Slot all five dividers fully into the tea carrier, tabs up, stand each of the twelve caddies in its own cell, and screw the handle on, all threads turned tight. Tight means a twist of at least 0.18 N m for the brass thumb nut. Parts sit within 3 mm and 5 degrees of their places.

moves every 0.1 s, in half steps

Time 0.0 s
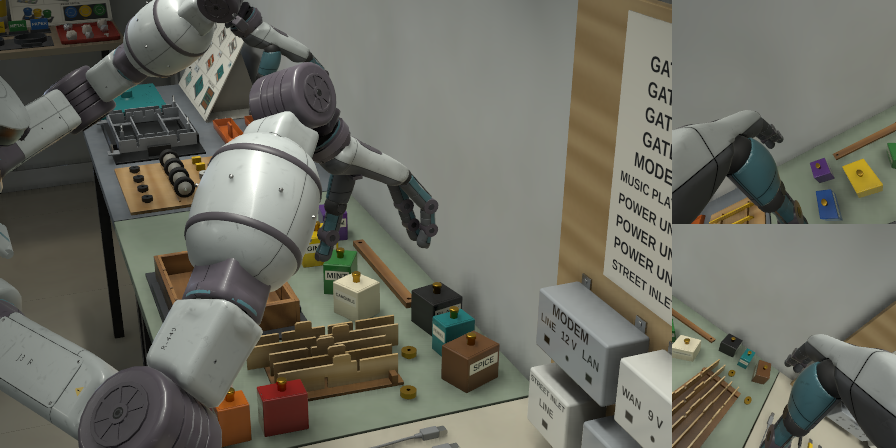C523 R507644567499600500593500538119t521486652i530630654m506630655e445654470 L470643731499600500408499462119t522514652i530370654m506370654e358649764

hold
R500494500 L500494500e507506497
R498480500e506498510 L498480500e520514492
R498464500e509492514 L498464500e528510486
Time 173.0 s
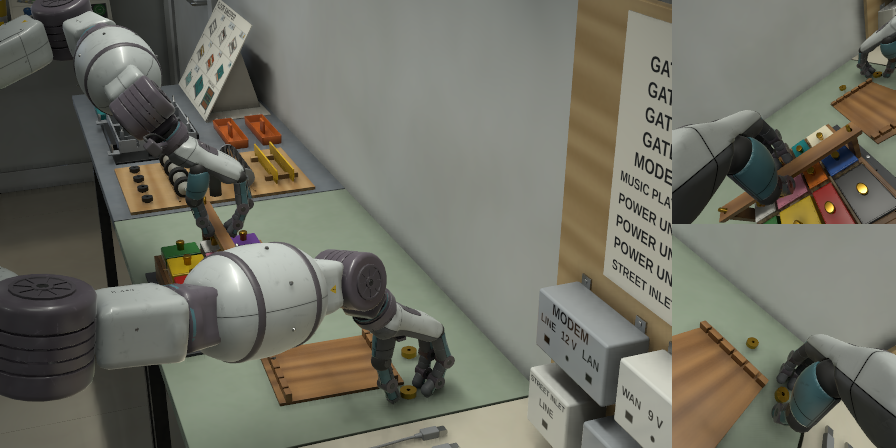C523 R520711577499600500588501548033t521532653i534585654m509585654e414635489 L441676657498600501404498471018t522463653i534424654m509425654e360605749

R500502500500502500500t500502500i500499500m500499500 Lt501494499i500503499m500504499
R500502500500504500500t500505500i500496500m500495500 Lt500498500i500501500m500501500
Ri500492500 Lt500501500i500499500m500499500
Rt500505500i500494500m500495500
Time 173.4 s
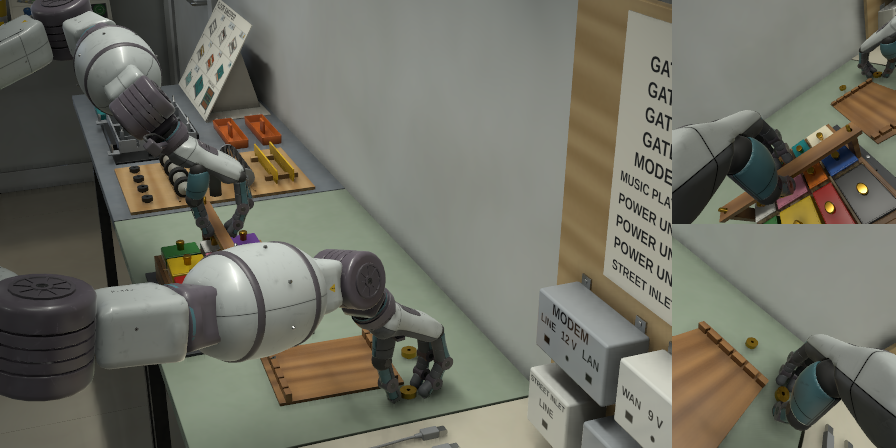C523 R520711577499600500588501547025t521535653i534580654m509580654e414634489 L441676657498600501404498471020t522464653i534424655m509424655e360605749

R502502500t500505500i500496500m500495500 Lt500501500i500499500m500499500
Ri500496500m500495500 L500500500t500501500i500499500m500499500
Rt500505500 L500484500t500503500i500497500m500497500
R500500500t500503499i499499500m500499499 L499466506t500505500i500493500m500492500
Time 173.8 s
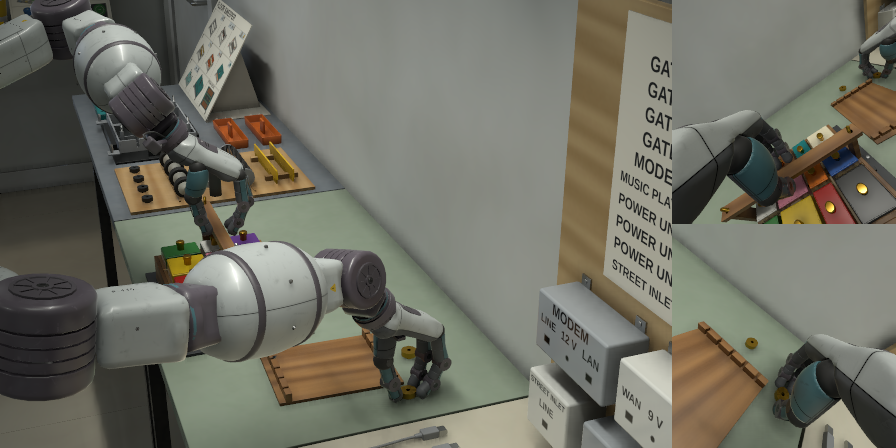C523 R520711577499600500588501547019t521537654i534576655m509576655e414634489 L441674657498600501404498471024t521466653i534421655m509422655e360605749

R498482502t501507498i499499499m500499499 L491464531t500504500i500494500m500493500
R495460507500496498500t501508497i499498499m500498498 L481472562500502500500t500501500e441492544
R477436533500488498500t501507498 L470480591500504500500m500499500e416498560
R453426558500480500500t500507499i499495499m500495499 L464486606500504498500e401510568
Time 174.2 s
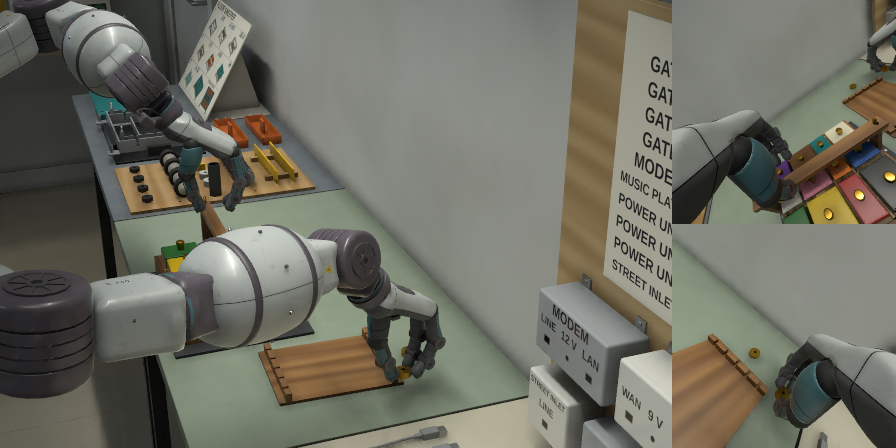C523 R517701581500600500585500552017t521539653i534577654m509577654e413632488 L436669672498600501404498472032t521468653i534416655m509416655e348603757

R440428574500472500500 L463490612500504498500e395518565
R433442581500468502500 L463496612500504500500e394526559
R433450585500466502500i500497499 L465498610500504500500e391530554
R430454589500466502500 L465500610500504500500e390526546
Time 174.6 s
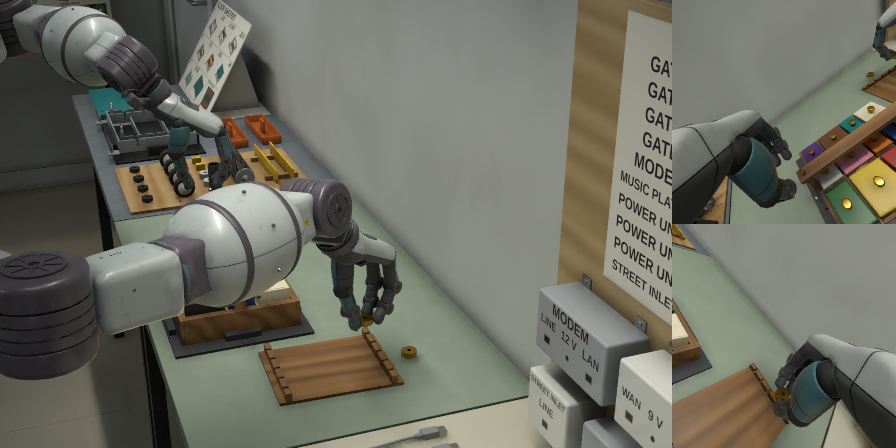C523 R504690597500600500573500568017t521539653i533576654m509576655e414628490 L429668693499600501403499475032t521468653i534416655m509416655e325609771

R428458592500464502500 L465500610500504500500e391530540
R425460594500464502500 L465502610500504500500e394530533
R425464594502464502500 L466508604500504500500
R426466592502464502500e524486540 L470512593500504500500
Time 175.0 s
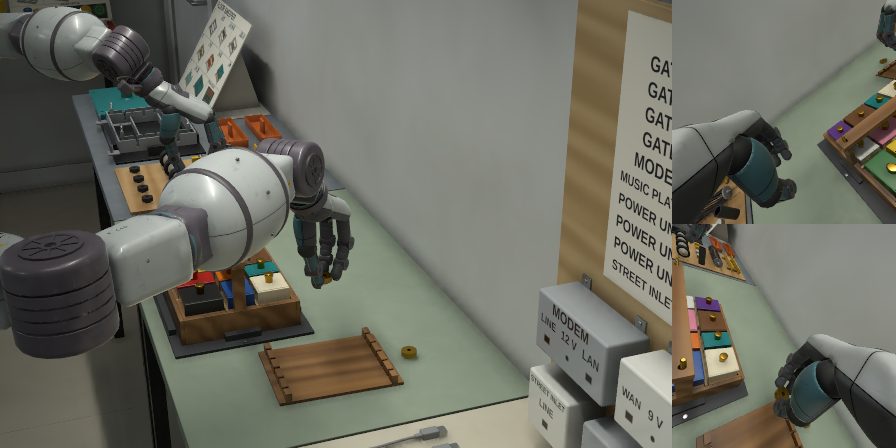C523 R486680619500600500550500587017t521539653i534576654m509576655e419625496 L421669719500600500402500479032t521468653i534416655m509416655e302615778

R426468592500464502500e526486544 L480518566
R425468594500464502500e530488555 L488520539
R425472596502462502500e530492557 L496514516500500500500
R427474594502462502500e529490561
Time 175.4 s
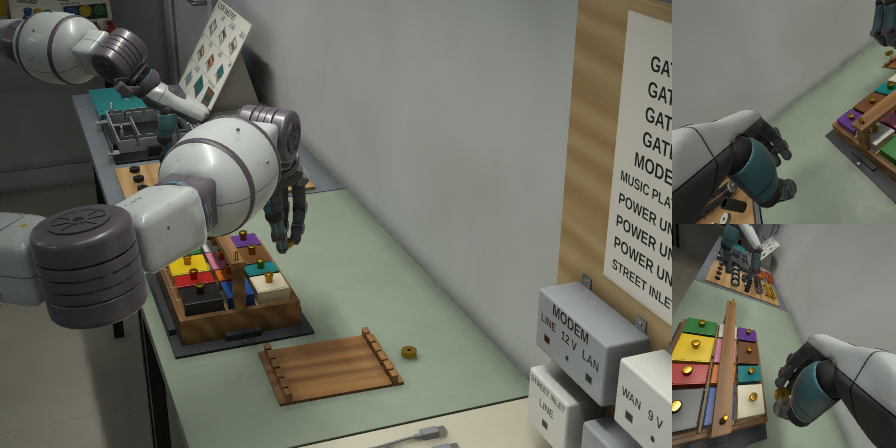C523 R470673640500600500524500597017t521539653i534576654m509576655e425622507 L419672726500600500402500480032t521468653i534416655m509416655e293619779

R425476594500464502500e530496567
R425476594500464500500e530498571
R425480596502464500500e529494579
R425478596502464502500e527494587
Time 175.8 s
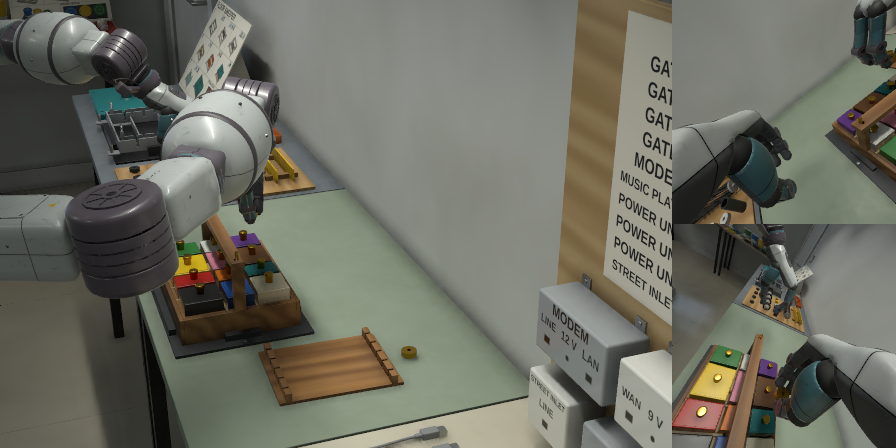C523 R456669658500600500500500600017t521539653i534576654m509576655e431621523 L419672726500600500402500480032t521468653i534416655m509416655e293619779

R423482596500462502500e525500589
R423488594500462502500e522502594
R428492590500466500500e518506594
R435498583502468500500e513506587
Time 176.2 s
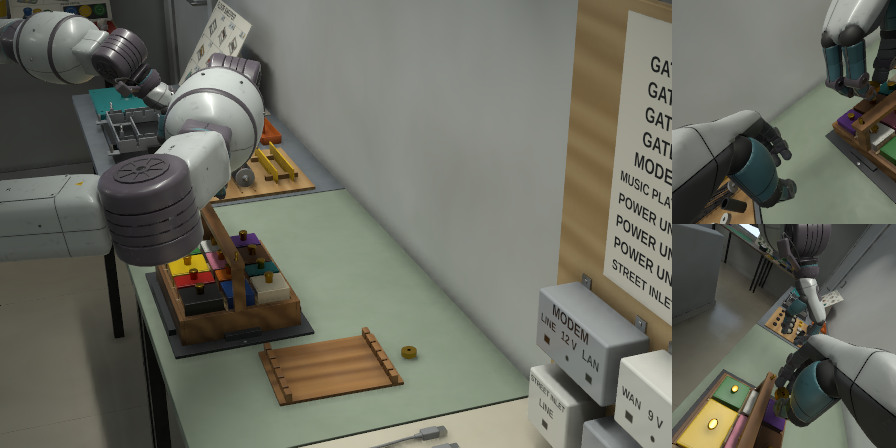C523 R437666681500600499470501595017t521539653i534576654m509576655e436621543 L419672726500600500402500480032t521468653i534416655m509416655e293619779

R453512560502476502500t502508498
R472514536500486500500
R488510514
R495502503
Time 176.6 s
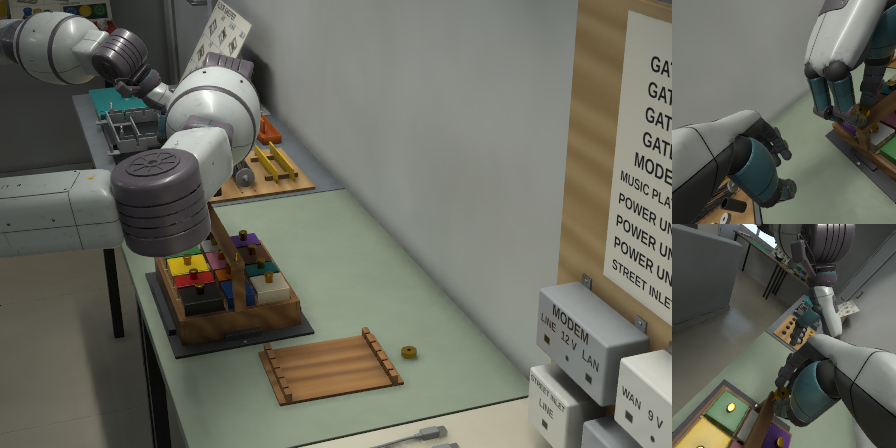C523 R432668688500600499461501592017t521539653i534576654m509576655e437622554 L419672726500600500402500480032t521468653i534416655m509416655e293619779

R500500498502500500500
hold
hold
R502506502
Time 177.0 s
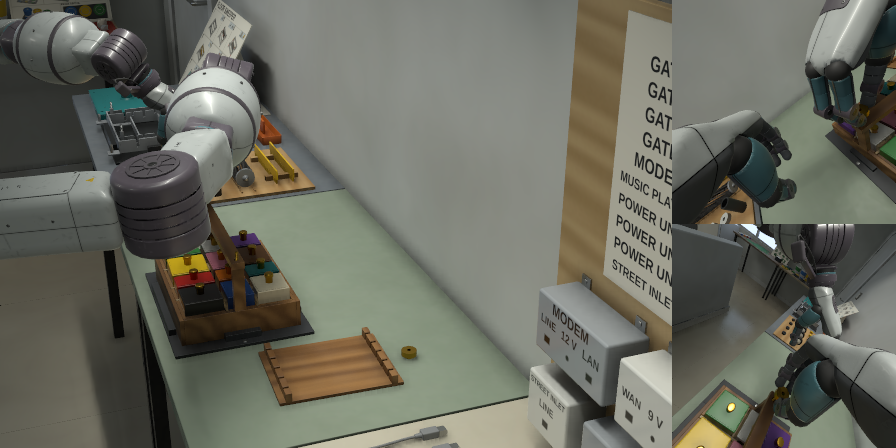C523 R432668687500600500461500592017t521539653i534576654m509576655e437623553 L419672726500600500402500480032t521468653i534416655m509416655e293619779

R502510502500502502500
R502510500
R500508500
R500508500
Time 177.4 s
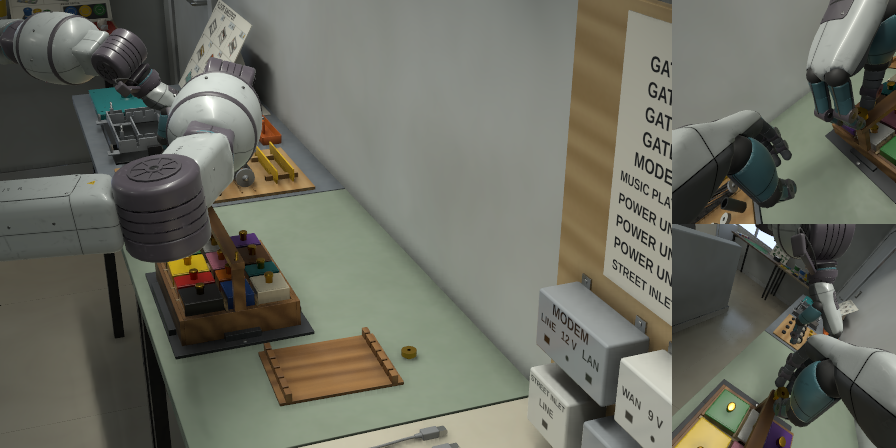C523 R432670688499600500462500592017t521539653i534576654m509576655e437624553 L419672726500600500402500480032t521468653i534416655m509416655e293619779

R500510500
R500510500
R500510500
hold
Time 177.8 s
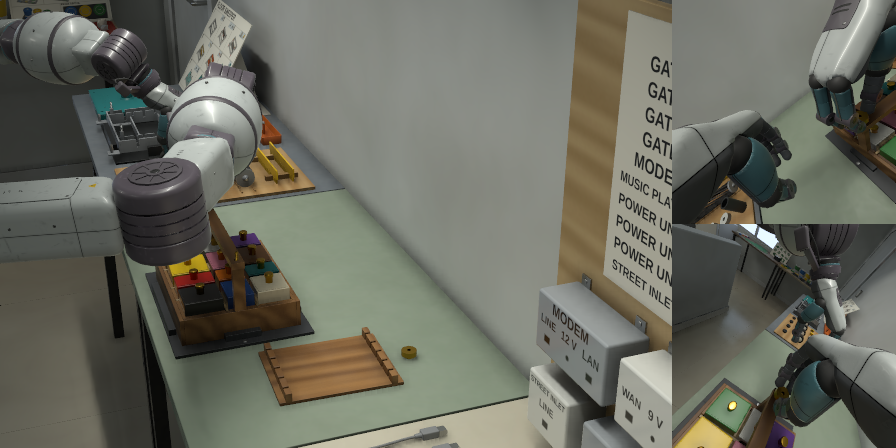C523 R432673688499600500462500592016t522539653i534576654m509576655e437625553 L419672726500600500402500480032t521468653i534416655m509416655e293619779

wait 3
Rt500505498i499497499m500497498
Rt500502500i500499500m500499500
Rt500499500i500501500m500501500
hold
Rt500499500i500501500m500501500
Ri500501500m500501500
Rt500497500i500503500m500503500
Rt500494500i500508500m500508500
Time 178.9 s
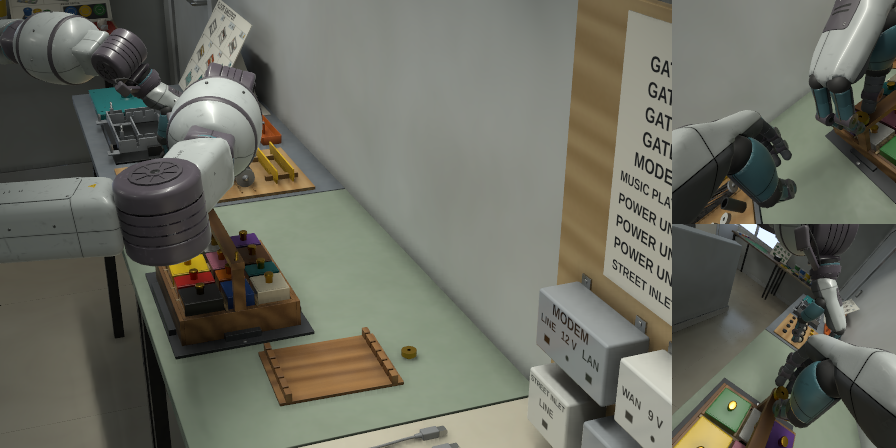C523 R432672688499600500462500592021t522537654i534579655m509578655e437626553 L419672726500600500402500480032t521468653i534416655m509416655e293619779

hold
Ri499504500
hold
hold
R500498500
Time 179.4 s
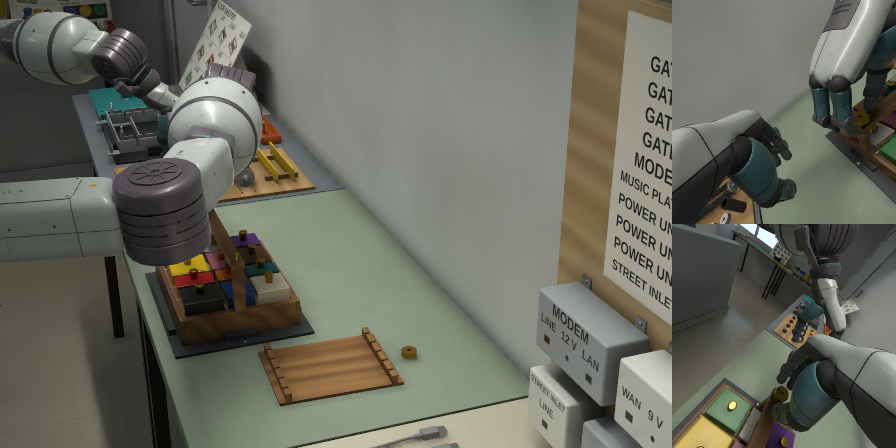C523 R432672688499600500462500592033t521532654i533585655m509585655e437626553 L419672726500600500402500480032t521468653i534416655m509416655e293619779

R500482500
R505464497e498476500
R526464476500506498500
R550476453500510500500
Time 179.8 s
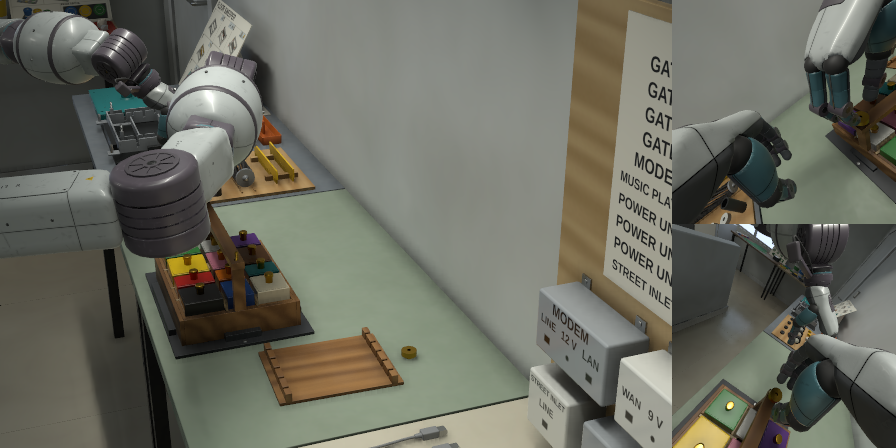C523 R435667686500600500463500593033t521532654i533585655m509585655e437622551 L419672726500600500402500480032t521468653i534416655m509416655e293619779

R571494434500514500500e494504443
R584510424500516500500e492506434
R588520422500518500500e490510434
R588524422500518500500e489516438
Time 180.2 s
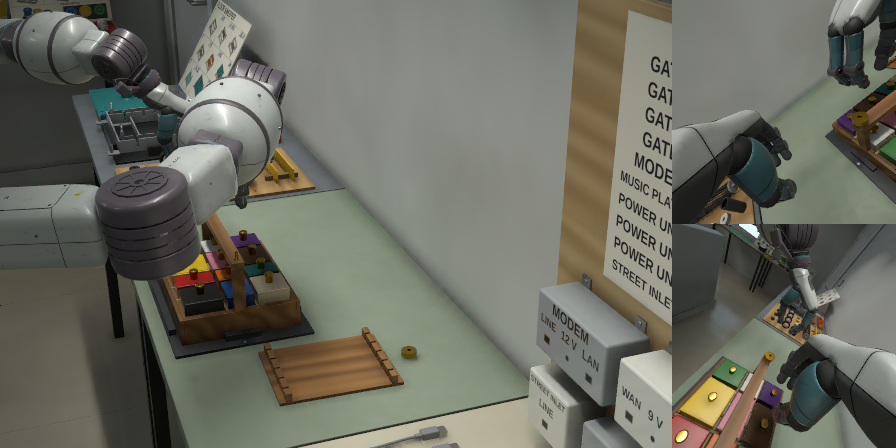C523 R449667672500600500472500596033t521532654i533585655m509585655e435624537 L419672726500600500402500480032t521468653i534416655m509416655e293619779

R586528424498518500500e488516444
R584532424498516500500e488518448
R586530424500516500500e487516452
R587536422500518500500e487518454
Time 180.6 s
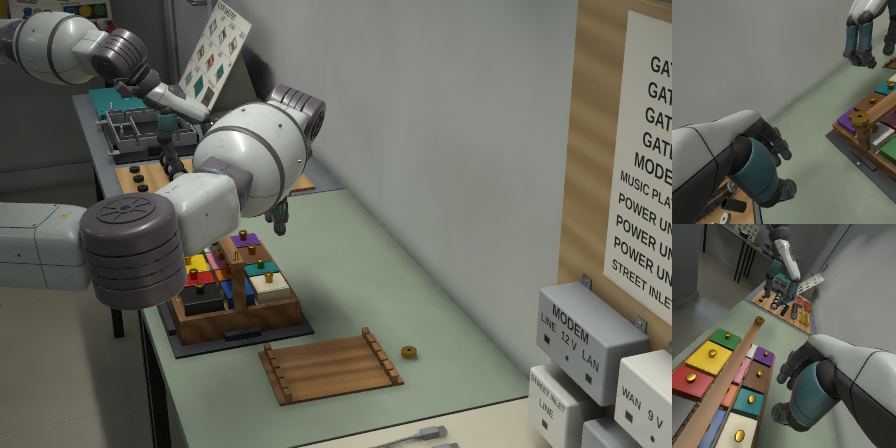C523 R470674653499600500487500599033t521532654i533585655m509585655e433628526 L419672726500600500402500480032t521468653i534416655m509416655e293619779

R586532424500518498500e488516460
R584534426498516498500e487516464
R584536426498516498500e492516474
R584538426498516500500e491518476
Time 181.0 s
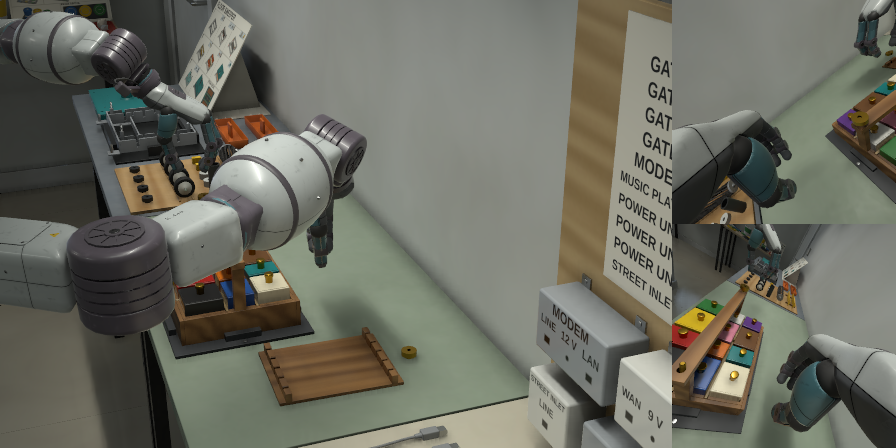C523 R489682637499600500500500600033t521532654i533585655m509585655e430632518 L419672726500600500402500480032t521468653i534416655m509416655e293619779

R584540426500516500500e493518481
R584542426500518498500e492518483
R584542428500518498500e497518491
R579548429498516498500e497522495
